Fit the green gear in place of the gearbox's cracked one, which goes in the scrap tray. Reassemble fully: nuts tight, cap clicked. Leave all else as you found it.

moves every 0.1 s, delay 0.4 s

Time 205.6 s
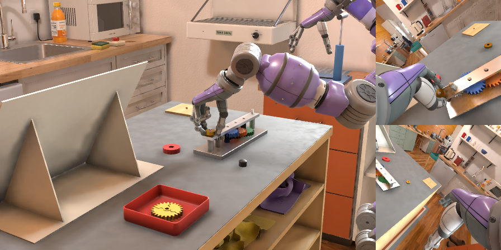C518 R602565657500600500406500533096t515488623i521606624m504606625r487607622e631516724 L516601561500600500585499447025t518475624i524433626m505436625r490457556e602579542

L503480515
L506484530500501500500
L508491544
L510497551500501500500
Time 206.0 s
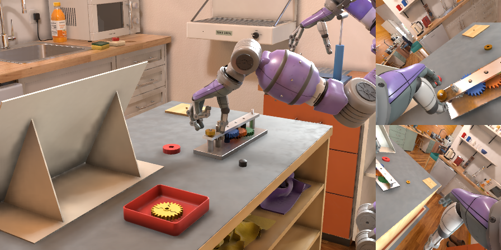C518 R602565657500600500406500533096t515488623i521606624m504606625r487607622e631516724 L516597562500600499585499447050t516486624i523421625m506420625r490460564e601577543

L510499553
L510500551501501500500
L510500552
L510500552500502500500
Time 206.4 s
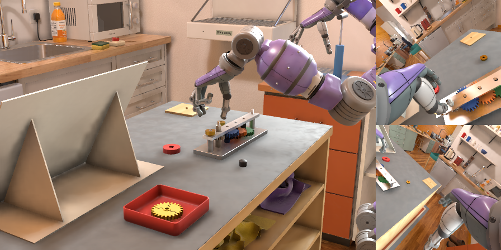C518 R602565657500600500406500533096t515488623i521606624m504606625r487607622e631516724 L518591576500600499584500446050t515485624i523421625m507421625r490460566e599579545

L510500552
L510504552
L509510548501501500500
L507523537
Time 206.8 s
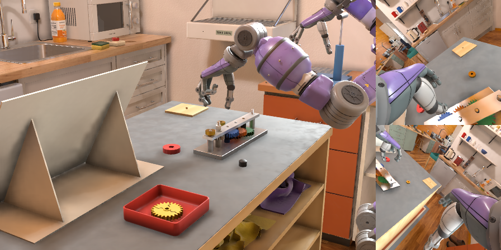C518 R602565657500600500406500533096t515488623i521606624m504606625r487607622e631516724 L523591599500600500583500445050t515485624i523421625m507421625r490460566e594582552

L504535525500501500500
L502535513
L501526505501501500500
L501516501
